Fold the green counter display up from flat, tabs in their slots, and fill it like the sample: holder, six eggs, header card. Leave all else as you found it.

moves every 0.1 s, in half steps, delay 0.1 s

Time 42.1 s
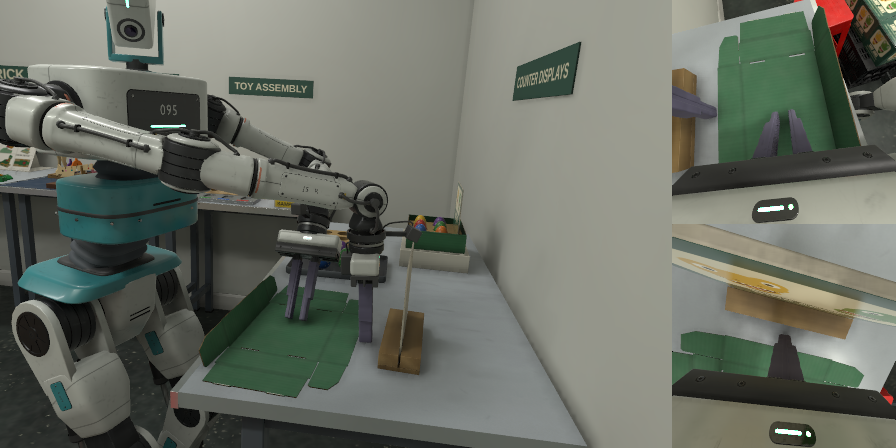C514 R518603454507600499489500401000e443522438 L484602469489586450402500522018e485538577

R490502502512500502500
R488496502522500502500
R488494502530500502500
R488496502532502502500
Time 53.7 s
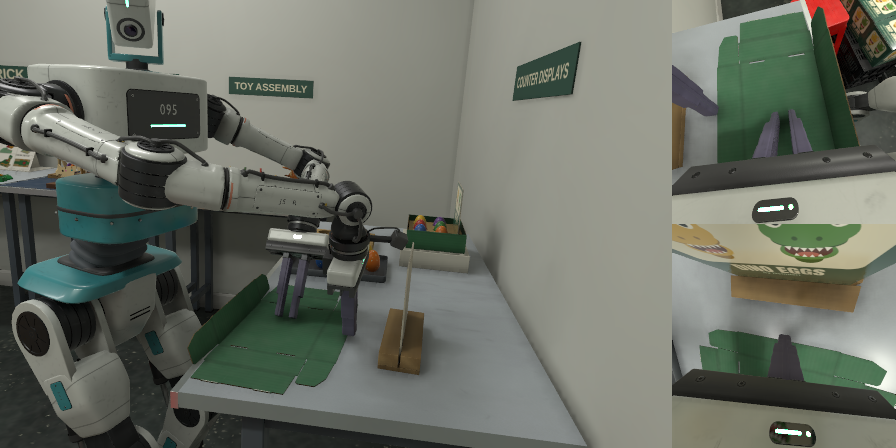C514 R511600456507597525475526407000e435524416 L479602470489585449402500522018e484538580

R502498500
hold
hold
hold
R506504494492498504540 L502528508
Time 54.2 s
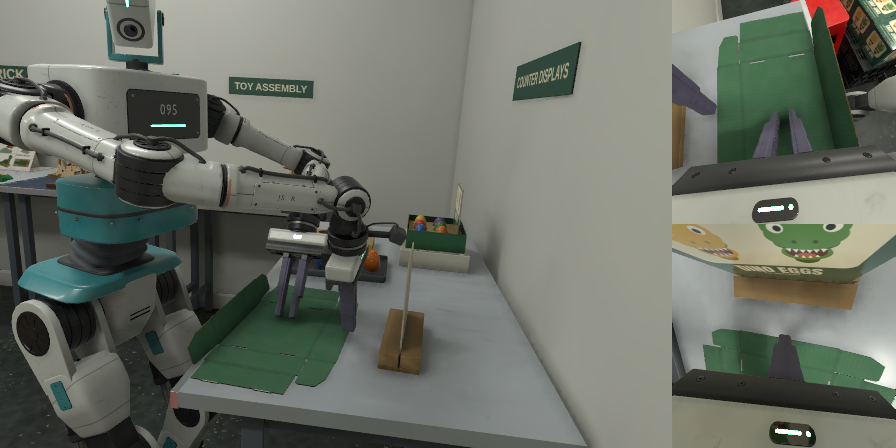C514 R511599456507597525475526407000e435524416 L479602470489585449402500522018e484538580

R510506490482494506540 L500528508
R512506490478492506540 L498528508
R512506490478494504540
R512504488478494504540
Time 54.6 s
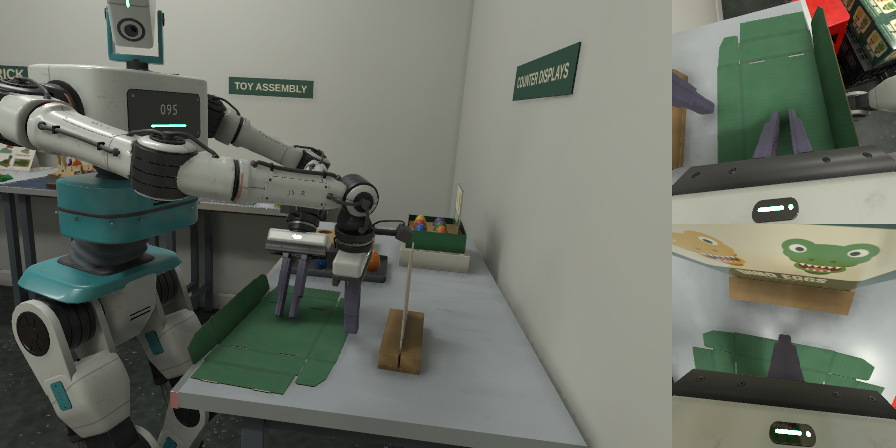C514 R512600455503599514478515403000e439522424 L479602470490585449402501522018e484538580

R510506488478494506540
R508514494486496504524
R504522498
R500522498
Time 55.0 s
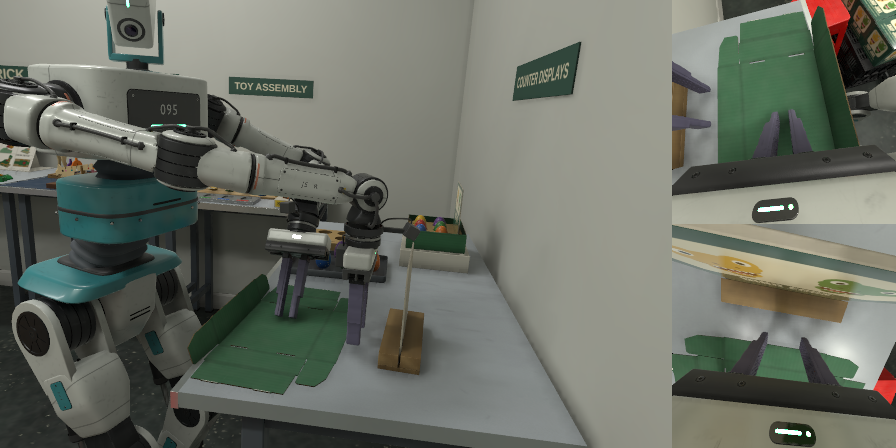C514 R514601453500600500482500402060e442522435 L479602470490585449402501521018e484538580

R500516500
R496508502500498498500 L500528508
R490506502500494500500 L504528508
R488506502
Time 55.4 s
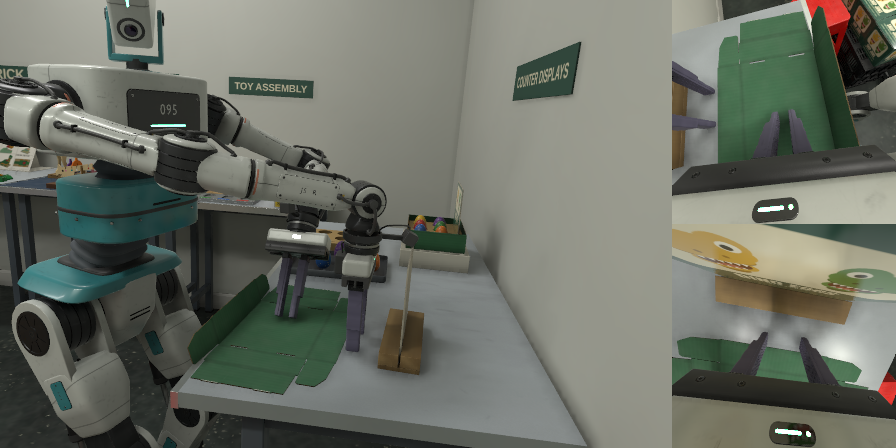C514 R513604453501600500483500401060e442523433 L479602470490585449402501521018e484538580

R492506502504498500500 L506528508
R492504502510500500500
R492502502516502500500
R492502502514510502500 L508528508
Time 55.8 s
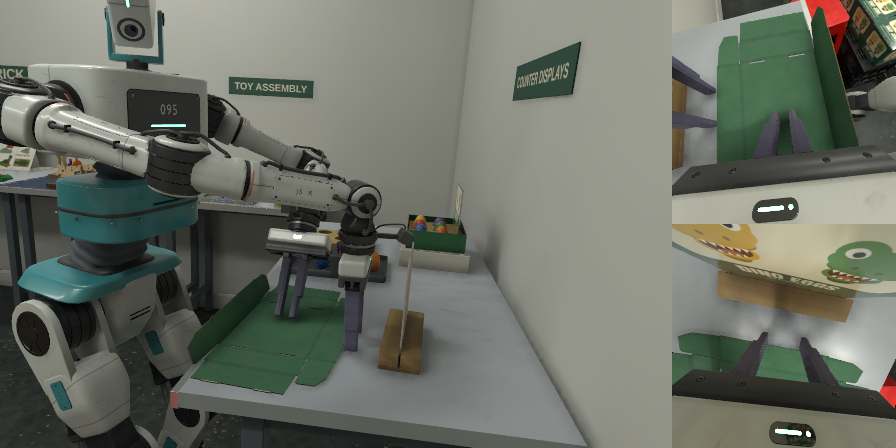C514 R513603453502600503484503401060e441523429 L479602470489585449402500522018e484538580

R492504502508518504500
R494506500496514504500
R494506502486508508500
R494504502482504510500
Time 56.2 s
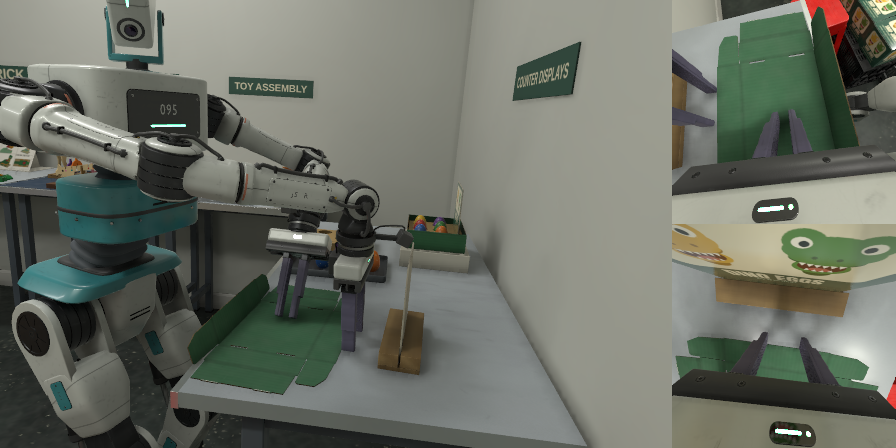C514 R512603452504600506476507403060e440523426 L479602470489585449402500522018e484538580

R494500502482502508500
R492500504488492506500
R492500506496484506500
R490496504506492502500e496490478
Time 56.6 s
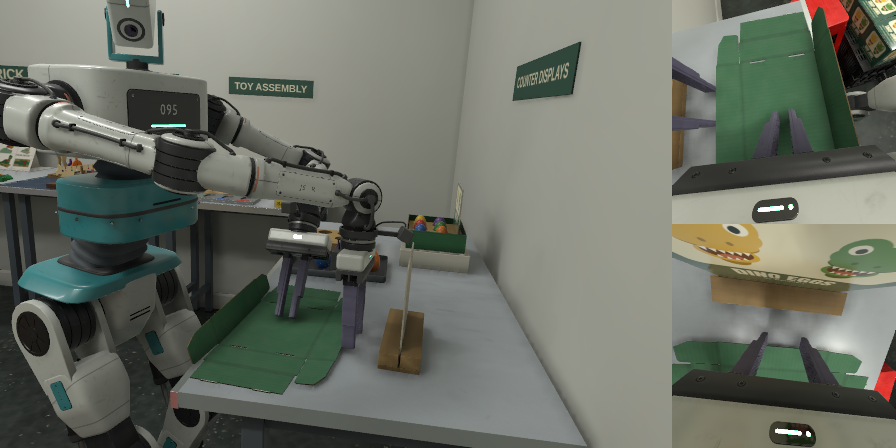C514 R512603452500600493478494403060e442522434 L479602471489585449402500522018e484538580

R484488504514502500500
R476482502512504502500 L504528508
R472480500 L502528508
R478488502
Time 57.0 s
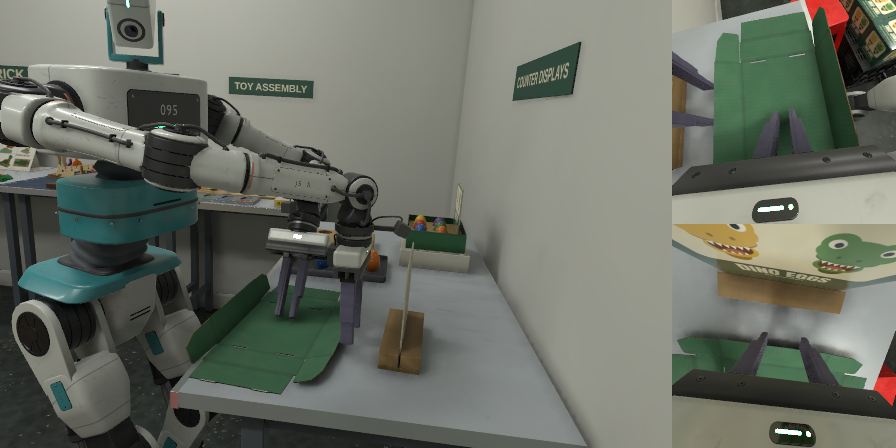C514 R510599452503600499478500402060e440519424 L479601471489585449402500522018e484539580

R486500500
hold
hold
hold
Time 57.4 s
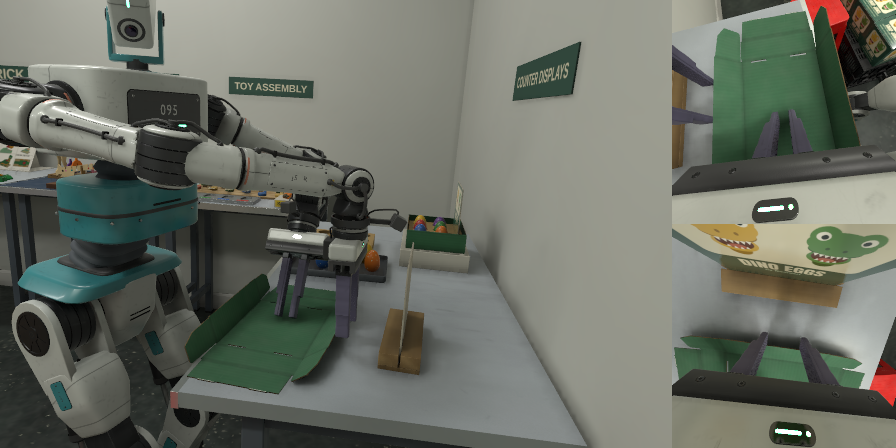C514 R509597453502600500478500402060e439519423 L479602471489585449402500522018e484539580

R480498494502500504500
R470488488504500504500
R462484480506500504500
R460486480506500502500
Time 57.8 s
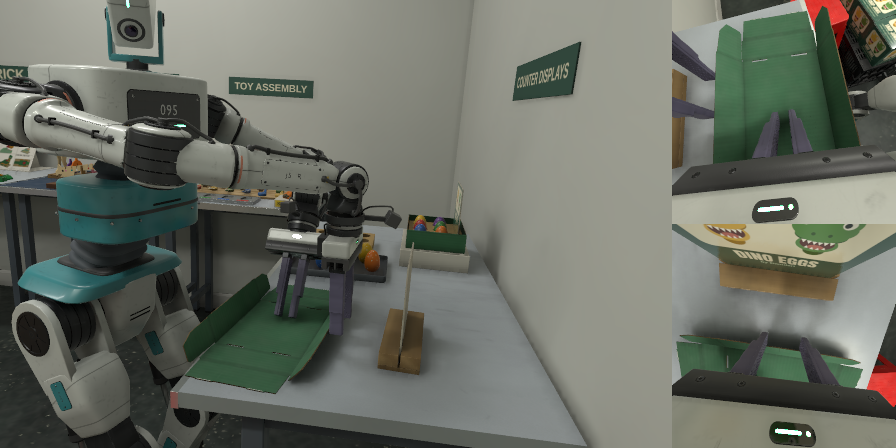C514 R504594451502600503477503403060e436518416 L479602471489585449402500522018e484539580

R460490482504498502500
R458498484504498502500
R454508490
R454518498
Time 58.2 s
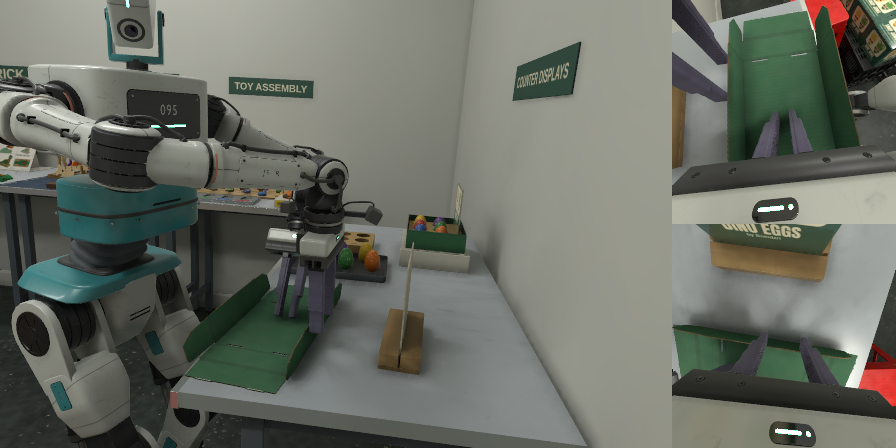C514 R495593447503600505477506403060e430518405 L479602471489586449402500522018e484539580

R462526502
R468530502e488506486
R478532502 L502528506
R486532502 L500528506
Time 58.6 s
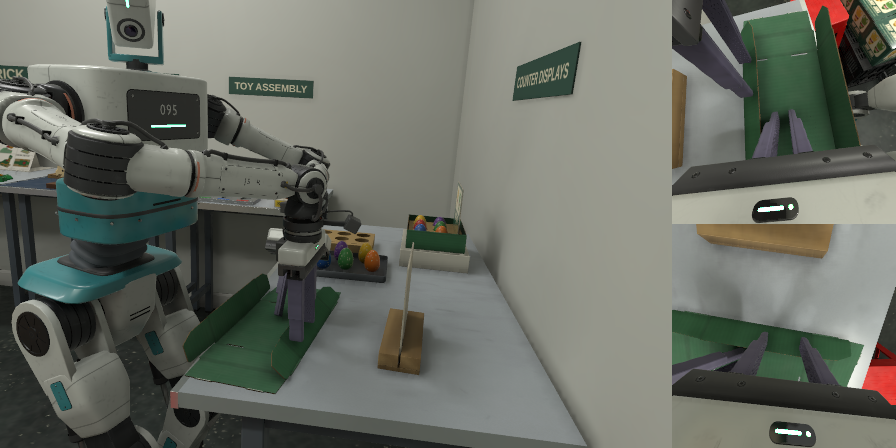C514 R489597448503600505478506403060e427519402 L479602471489586449402500522018e484538580

R486536502
R490530500
R500492500
R508454498506500504460
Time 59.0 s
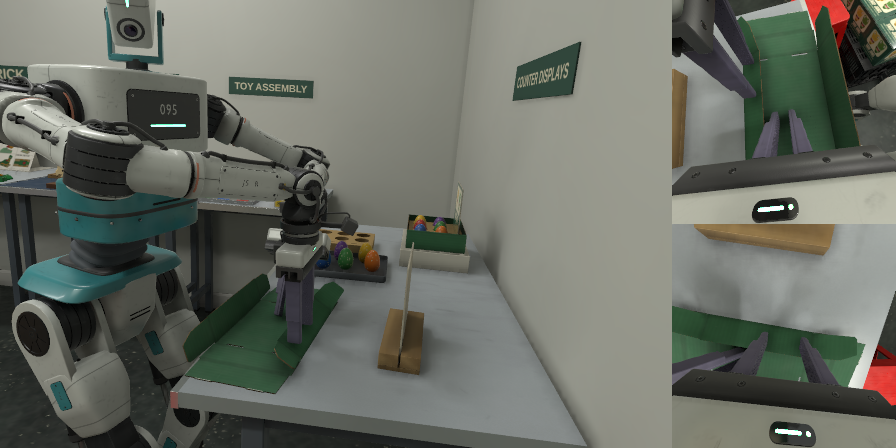C514 R488597448502600504478504403060e427519402 L479602471489585449402501522018e484539580

R500438500506494500460
R486448500502484500460
R488474496500474500500
R500490490500466500460
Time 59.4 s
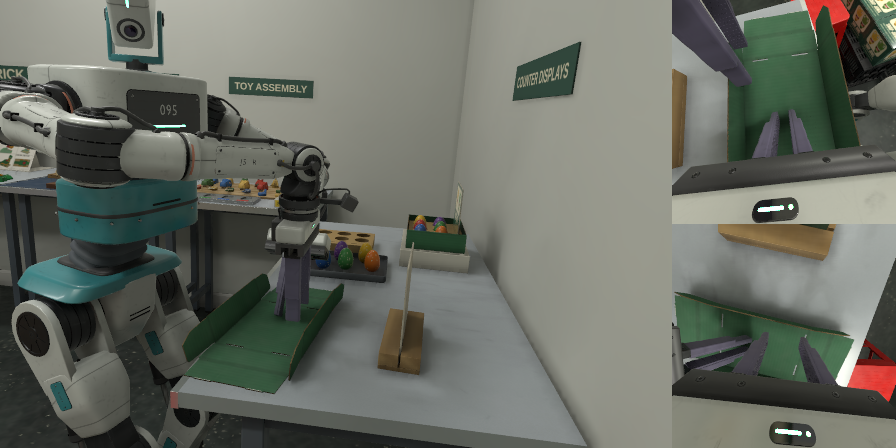C514 R486587448502600506487506401046e425515400 L479602471489586449402501522018e484539580

R506498488498462500465e500490500
R508498488498462500500
R506498490498462500500
R506498488498464500500 L500524506
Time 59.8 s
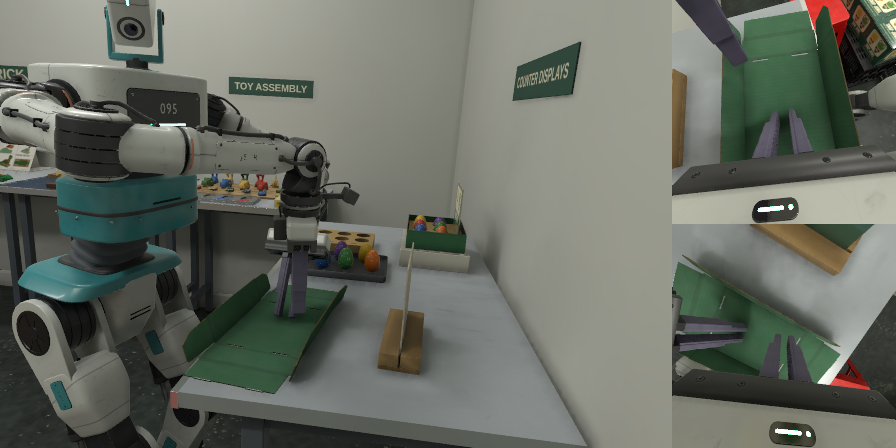C514 R487586445500600505519505402000e425513400 L479602471489586449402501522018e484538580

R508498488498464500500 L498506502504500500500
R506498490498462498500 L496488500504502500540
R504496490498462498500 L496484498502502500540
R504496488496462498500 L498488496500500500540
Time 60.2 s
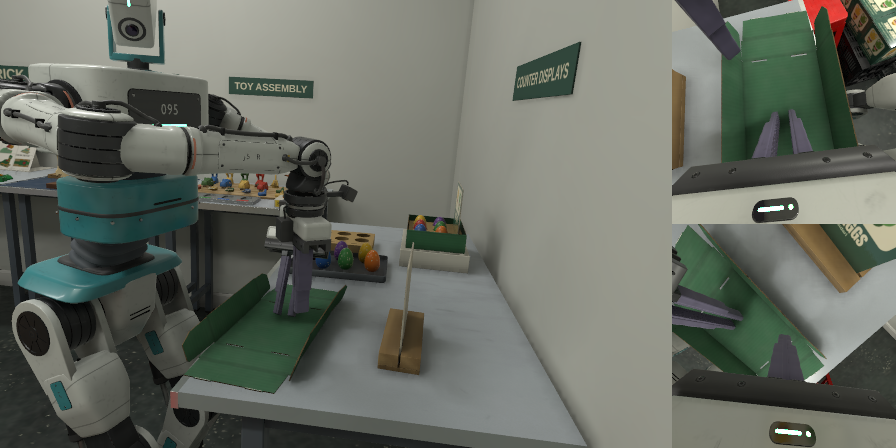C514 R488585443500600503547503412000e426513400 L478600471489586451403500523021e485537579

R506498488496462500500 L498498498502500500540
R506498490498464500500 L500500500500500500540
R504496490498464498500e502492500 L502502500500500500524
R504496488498462498500e500488498 L500504502
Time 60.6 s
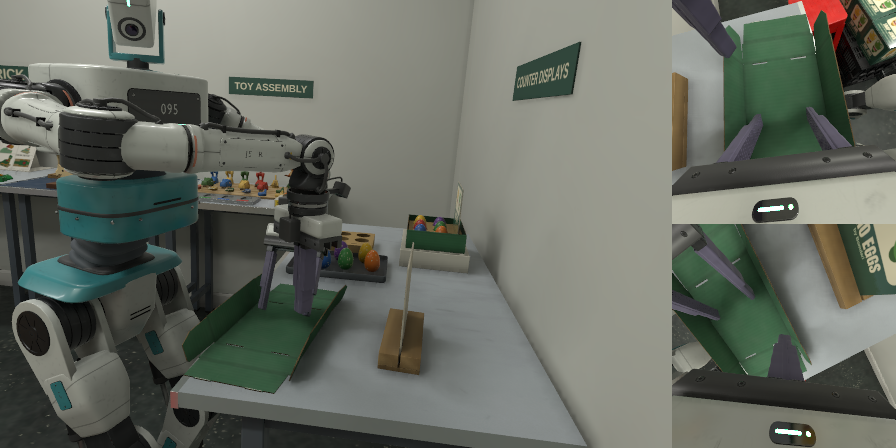C514 R489584441500600502567502426000e426512400 L478599471489587451403500522086e485537579

R508498482498462500500 L500508500
R512500474498464500500 L500510500
R516500464498464500500 L498514502
R522500452500462500500 L498518504
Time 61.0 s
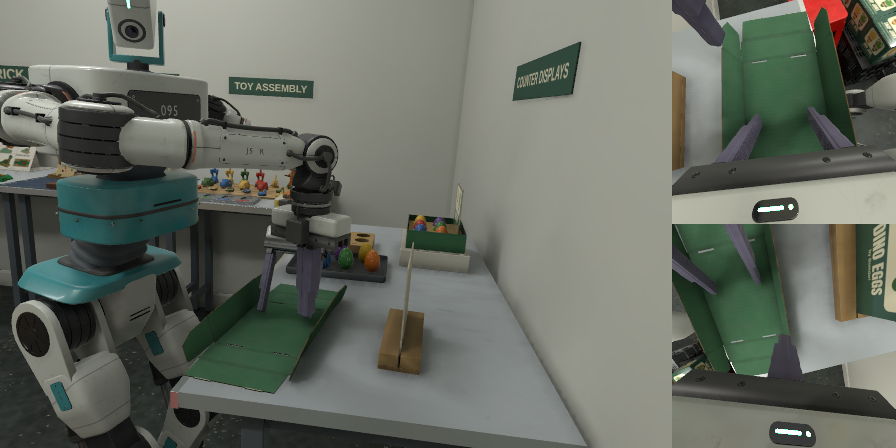C514 R492584435500600500588500452000e426511400 L478601471489587451403500523086e485538579

R526502444500462500500 L500520506
R524504444500464498500 L500524508
R518510462500474498500 L500526508
R512516480500488500500
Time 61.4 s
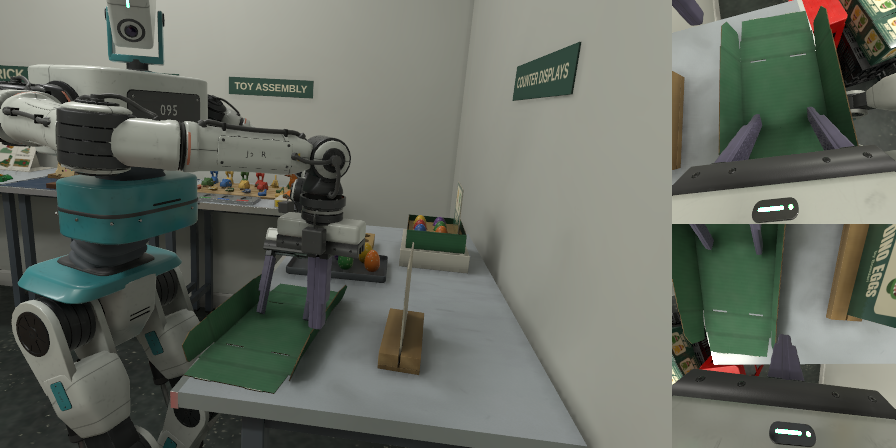C514 R497584424500600501597500475000e426512400 L478602471489586450403500523086e484539580

R506514492498496500500
hold
R500502500500500500500
hold
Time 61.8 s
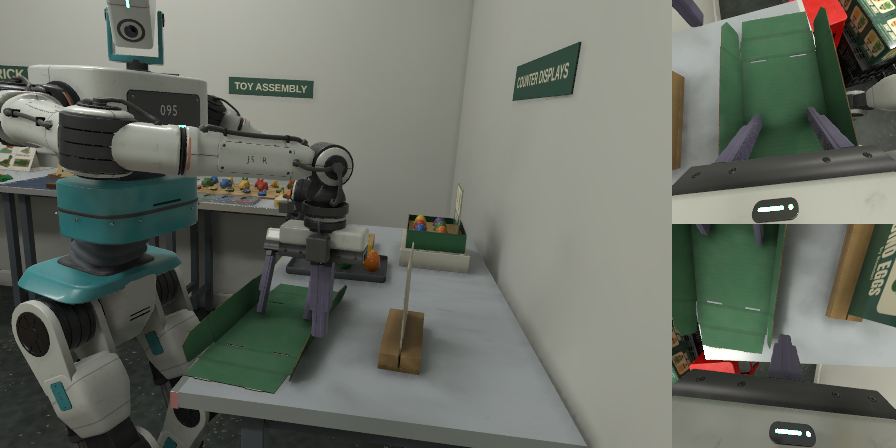C514 R497586423500600500597500477000e426512400 L478602471488586450403500523086e484539580

hold
R500524500
R500546498500502500500 L500528508
R500554498
R492550498500502500500e496516498
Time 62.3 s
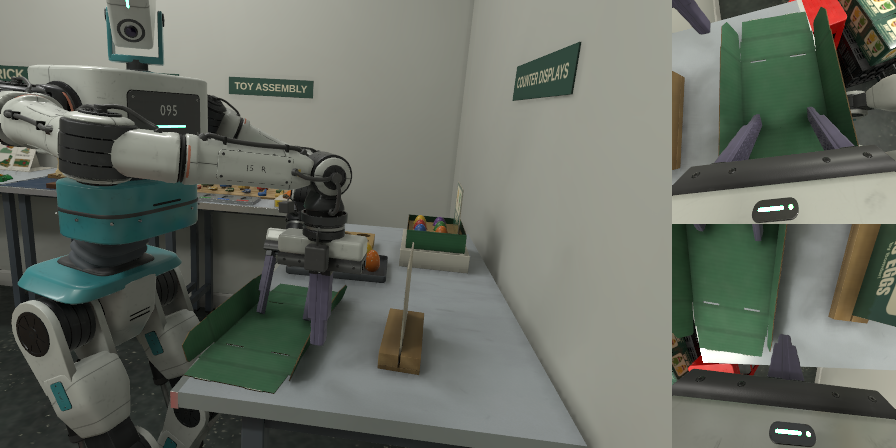C514 R497592423500600500597500476000e426517400 L478602471488585449403500523086e484539580

R462532500
R432510504
R426502522
R440502544
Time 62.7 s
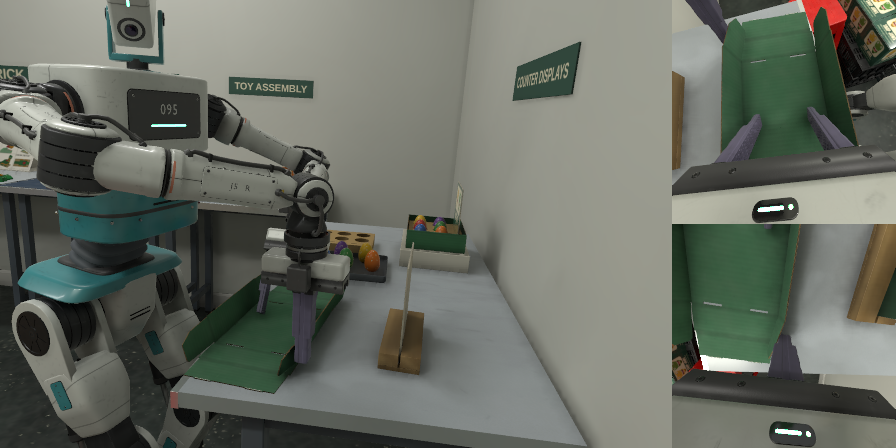C514 R489597423501600500597499476000e420517395 L478602471488585449403500523086e484539580

R466500564
R490500572e524500520
R516502568e538500534
R534502554e542498540
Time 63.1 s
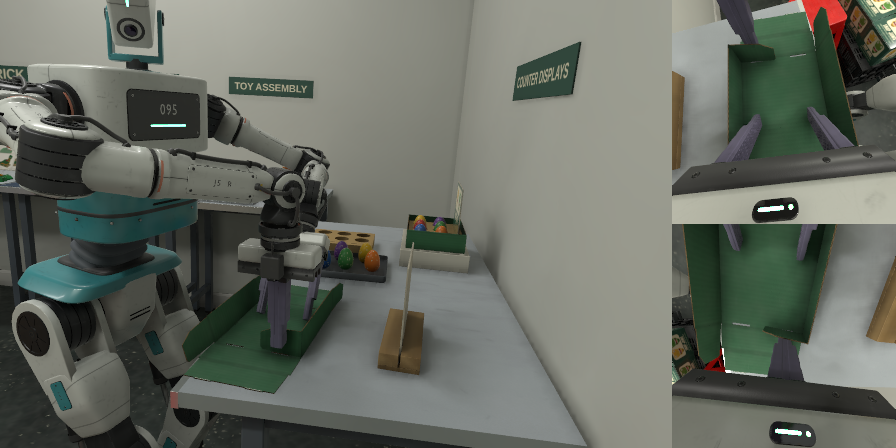C514 R480597438501600500597499476000e421518396 L478602471488585449403500523086e484539580

R532500534e534500534
R520496514
R496484494
R474468478
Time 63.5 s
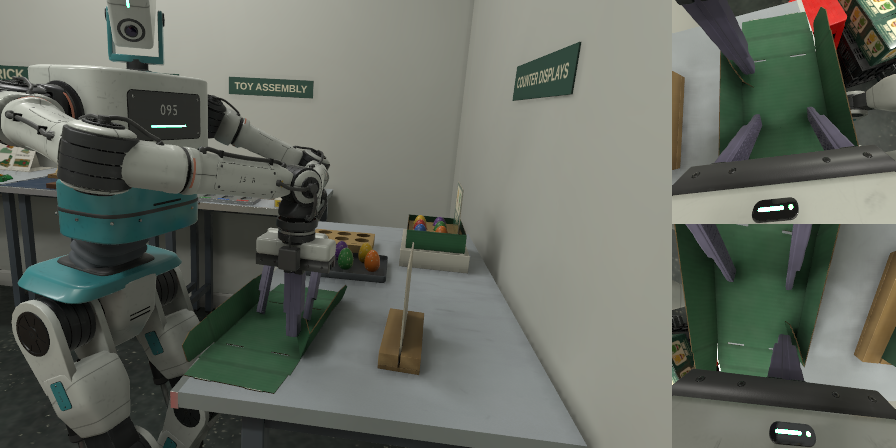C514 R485597444500600500597500476000e426517400 L478602471488585449403500523086e484539580

R462454466
R456450464
R434468478
R410490492
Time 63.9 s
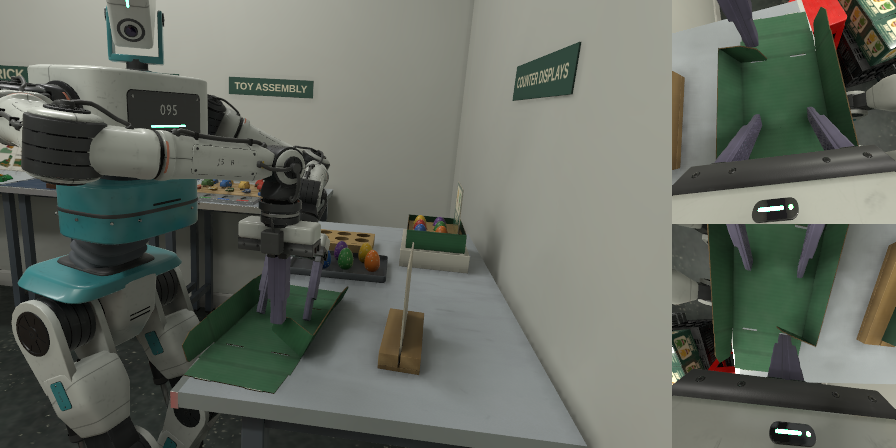C514 R478588438501600500597499476000e418513392 L478602471488585449403500523086e484539580

R400500500e440492460
R398502502
R398502502
R402504502
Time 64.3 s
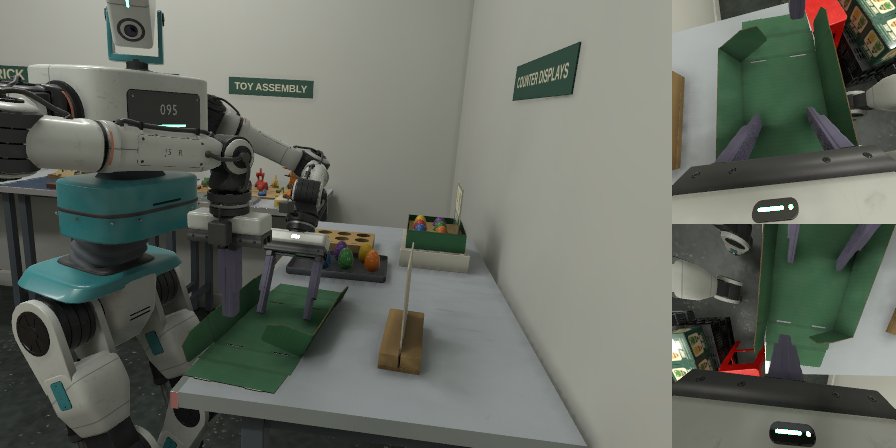C514 R456586437501600500597499476000e404511383 L478602471488585449403500523086e484539580

R424518502
R452536502
R480552500
R502558496
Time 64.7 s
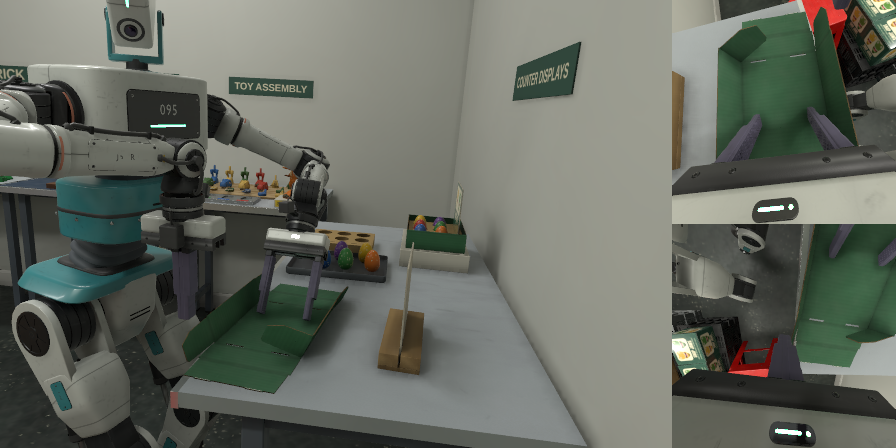C514 R438591437501600500597499476000e393515378 L478602471488585449403500523086e484539580

R536538482
R568514470e528494510
R580502484e546492518
R578500508
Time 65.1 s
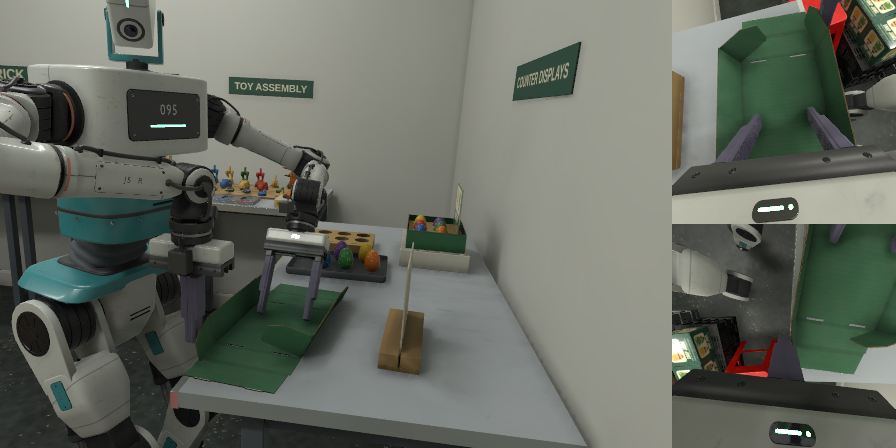C514 R446598434500600500597500476000e396516380 L478602471488585449403500523086e484539580

R566500536
R548500558
R520500564
R500500562
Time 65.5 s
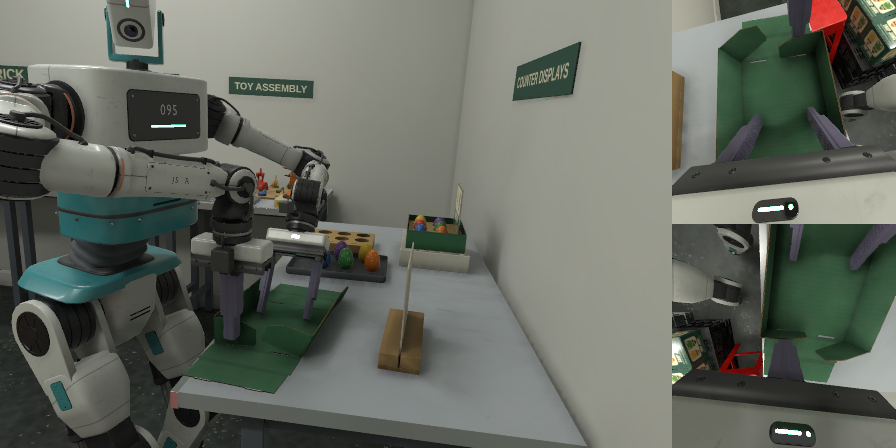C514 R460597443500600500597500476000e412518388 L478602471488585449403500523086e484539580

R492500544
R494498522
R504484492
R514468468
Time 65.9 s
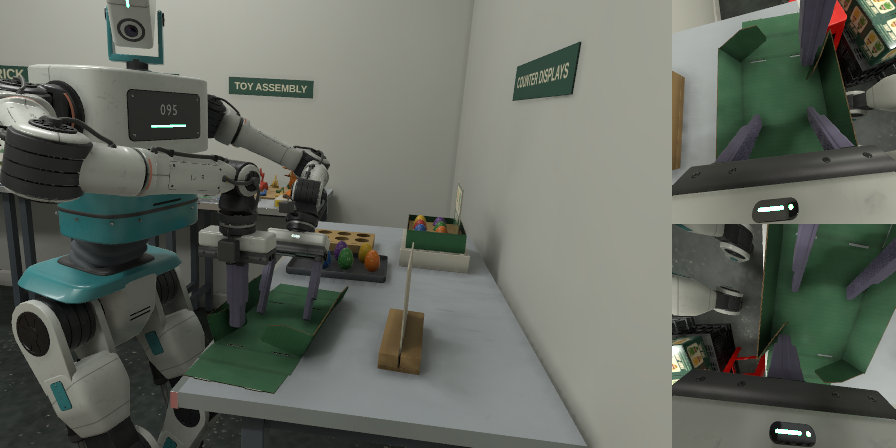C514 R459597451500600500597500476000e415518390 L478602471488585449403500523086e484539580

R518456452
R520452442502500500540
R520468430506500500540
R520488422510500498540
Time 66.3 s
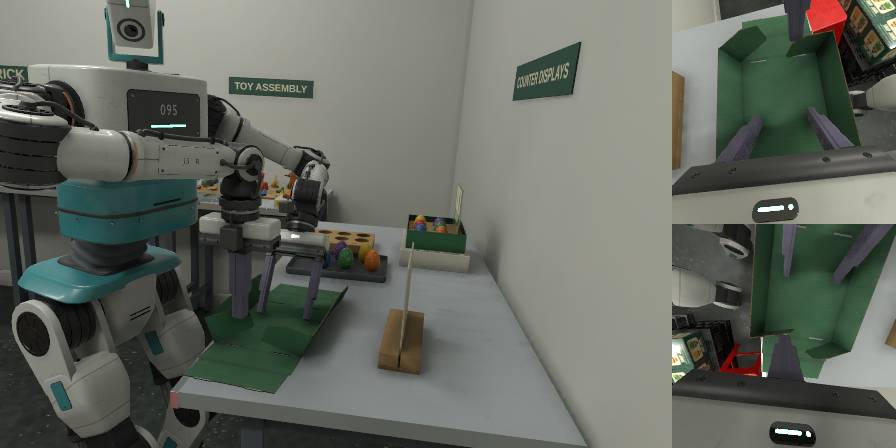C514 R463587439501600501597500476000e408513385 L478602471488585449403500523086e484539580

R522498418512500498540e452496474
R520500416510500498540e456494478
R520500418510500496540
R516502424510500498540
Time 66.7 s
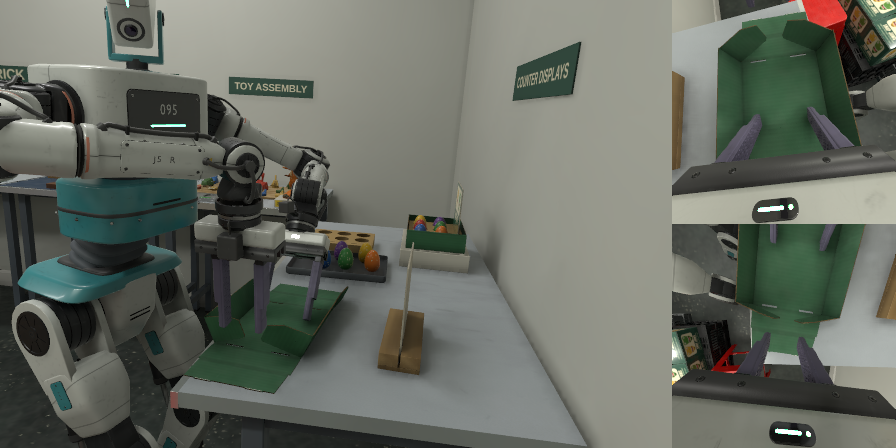C514 R467586423502600509597500476060e400512381 L478602471488585449403500523086e484539580

R508506436
R500510452
R498508474
R500504492
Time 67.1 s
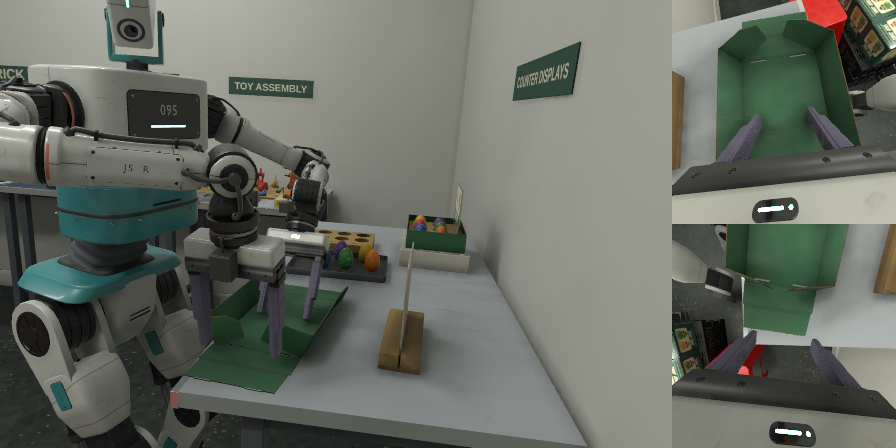C514 R468587409503599514597501476100e394513379 L478602471488585449403500523086e484539580

hold
hold
hold
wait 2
R502530496492502500474 L498528508
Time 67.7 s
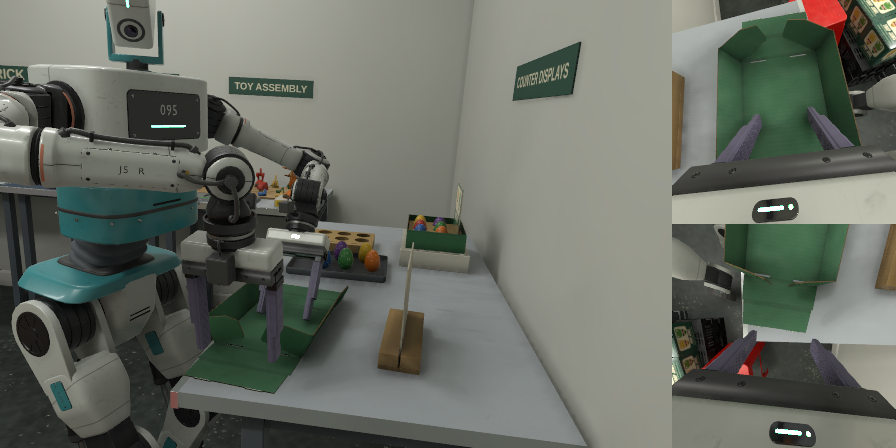C514 R468587408503599513597500476100e394513379 L478602471488585449403500523086e484539580

R502560494486504502500
R502570494484504504500
R504564492484502502500e520514510
R502546494488500500500
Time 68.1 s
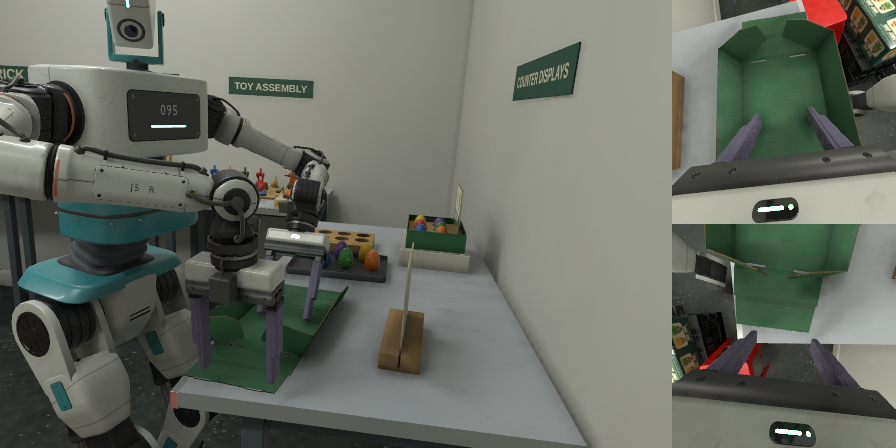C514 R468597407502600505597499474088e397517380 L478602471488585449403500523086e484539580

R502524500496502500500
R502512510500504500500 L496526506
R506504516500506502500 L496524502
R506502520504504508500
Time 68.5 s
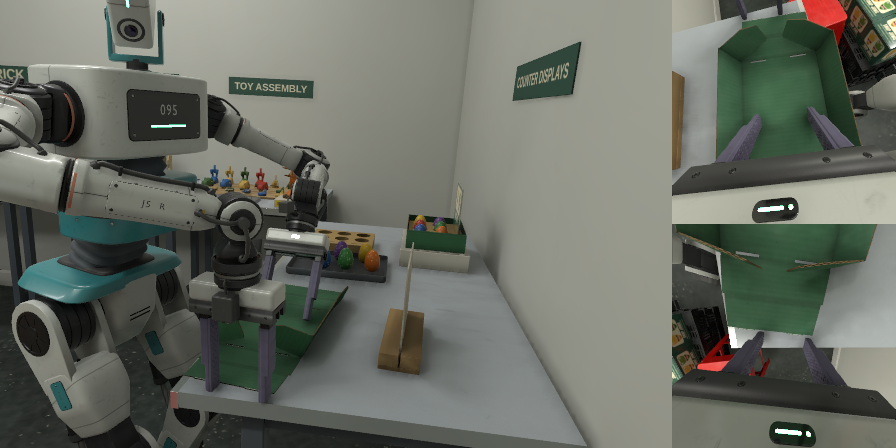C514 R468603408501600499596499472074e400518382 L478602471489586450403500523086e484539579

R506500516506498512500
R506498516506490510500
R508500516506486504500
R506502512502488488500
